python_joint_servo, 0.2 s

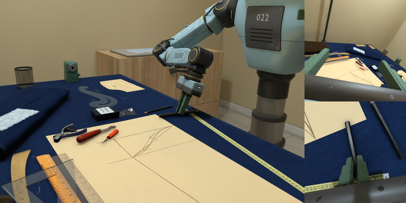R joints 38 47 -77 141 -152 99 91, 288 -170 19, 34 -5 -94, -15 -99 0, 10. L joints -1 36 42 138 -85 67 -9, 366 316 359, 77 -63 -7, -62 -77 14, 110. Torso joints 297. Camera 879 607 364, -49 -82 -31, -86 51 2
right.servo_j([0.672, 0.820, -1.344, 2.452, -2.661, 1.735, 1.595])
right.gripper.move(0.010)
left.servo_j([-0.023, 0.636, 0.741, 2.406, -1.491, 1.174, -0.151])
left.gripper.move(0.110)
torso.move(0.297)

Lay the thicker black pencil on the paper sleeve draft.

right.servo_j([0.697, 0.808, -1.317, 2.469, -2.617, 1.772, 1.595])
right.gripper.move(0.000)
left.servo_j([-0.022, 0.636, 0.740, 2.405, -1.492, 1.174, -0.152])
